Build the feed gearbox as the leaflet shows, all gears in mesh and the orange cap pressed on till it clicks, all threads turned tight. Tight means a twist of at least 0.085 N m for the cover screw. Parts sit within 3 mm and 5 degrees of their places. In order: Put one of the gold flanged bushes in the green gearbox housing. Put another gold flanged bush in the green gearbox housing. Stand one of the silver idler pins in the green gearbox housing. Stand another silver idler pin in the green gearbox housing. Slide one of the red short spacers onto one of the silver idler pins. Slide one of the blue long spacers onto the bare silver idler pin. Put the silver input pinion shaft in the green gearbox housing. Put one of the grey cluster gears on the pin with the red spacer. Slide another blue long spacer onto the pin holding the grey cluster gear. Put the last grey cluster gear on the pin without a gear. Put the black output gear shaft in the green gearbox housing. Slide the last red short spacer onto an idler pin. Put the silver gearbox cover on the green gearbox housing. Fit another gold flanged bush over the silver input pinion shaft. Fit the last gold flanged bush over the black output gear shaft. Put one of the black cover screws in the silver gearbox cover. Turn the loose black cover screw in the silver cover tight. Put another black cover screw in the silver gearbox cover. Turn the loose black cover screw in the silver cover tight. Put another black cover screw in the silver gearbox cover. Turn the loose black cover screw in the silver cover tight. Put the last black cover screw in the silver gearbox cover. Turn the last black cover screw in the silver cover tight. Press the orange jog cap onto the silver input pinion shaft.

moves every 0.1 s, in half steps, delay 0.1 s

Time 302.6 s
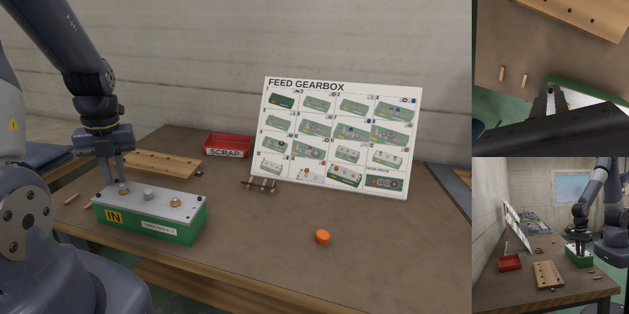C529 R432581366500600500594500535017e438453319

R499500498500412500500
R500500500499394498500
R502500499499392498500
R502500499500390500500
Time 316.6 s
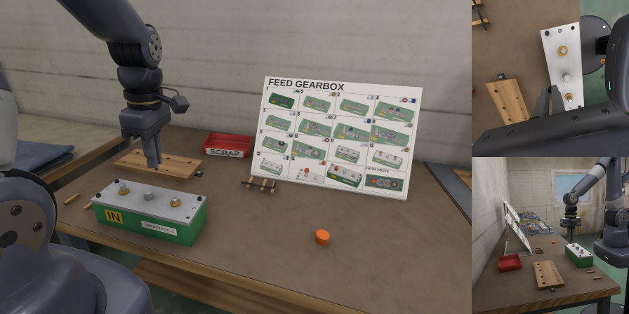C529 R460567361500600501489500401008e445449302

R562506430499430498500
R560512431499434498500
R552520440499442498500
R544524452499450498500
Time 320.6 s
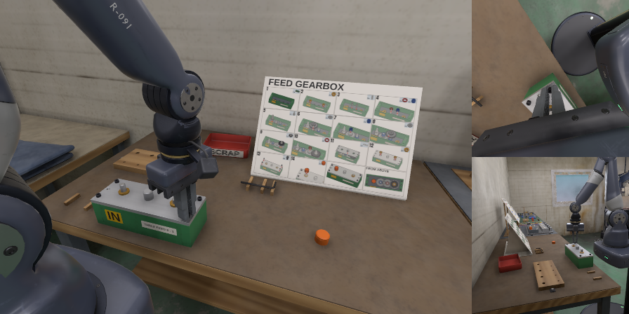C529 R479581339501600500436501423008e452450303

R499504498499612503500
R499504496499612503500
R497504497501610502500
R497504497501610502500
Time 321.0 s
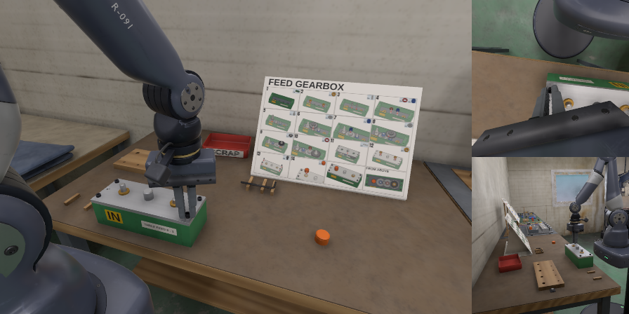C529 R479581339500600500400500496008e452450304

R497504497499608503500
R497504497499610503500
R497504497501612502500
R495504498501612502500
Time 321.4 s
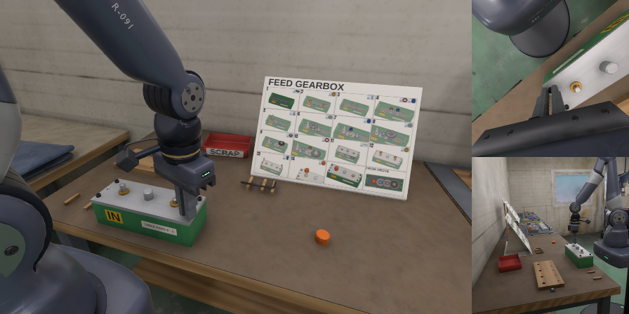C529 R479581339501600500429500570008e452450304

R495504498501610502500
R495504498501610502500
R496504500501610504500
R496504500501610504500
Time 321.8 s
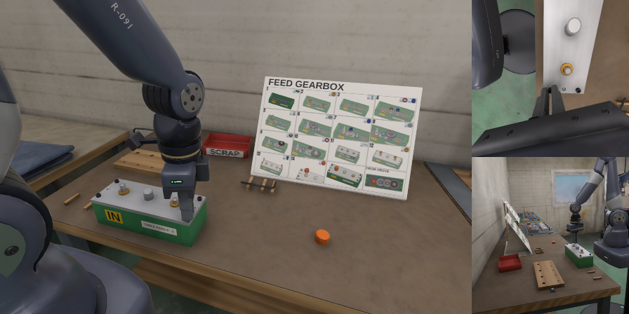C529 R480581339501600500505500600008e452450303

R496504500501610502500
R496504500501610502500
R496504500501612502500
R496504501501610502500
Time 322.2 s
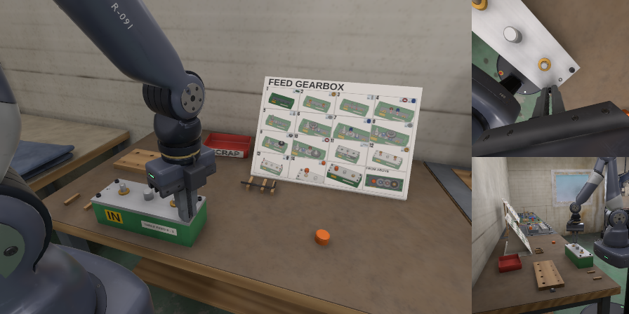C529 R479581339501600500577500564008e452450304

R496504501501610502500
R496504501501612502500
R496504501501602502500
R498504501501564502500
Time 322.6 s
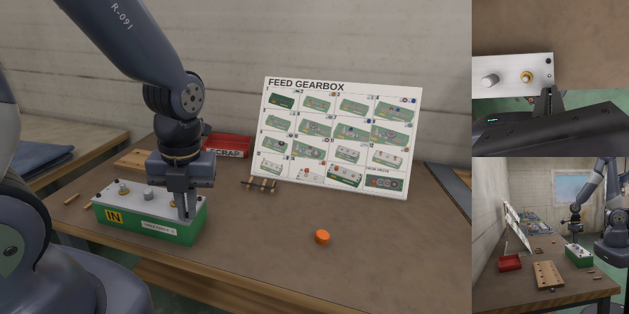C529 R479581339500600500599500486008e452450304

hold
hold
hold
R498504501500500500510
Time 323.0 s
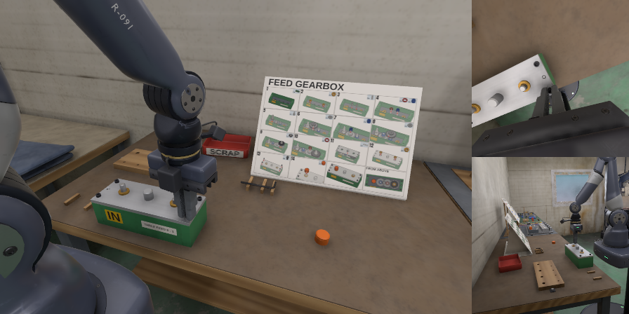C529 R479581339500600500591500459008e452450304

R498504501500500500509
hold
hold
R500500500500476500500
